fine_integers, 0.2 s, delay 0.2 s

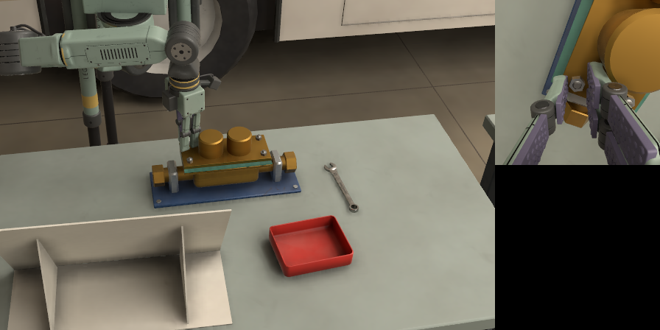R 541 160 123, 0 0 -100, 85 53 0, 18. Base. Camera 1814 242 1130, -76 3 -65, 2 100 3
54071,15956,12334,-15156,-27504,27,1788,0,0,0

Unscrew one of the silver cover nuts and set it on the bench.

54093,15905,12305,-25502,-18338,29,1800,-8,-23,-1
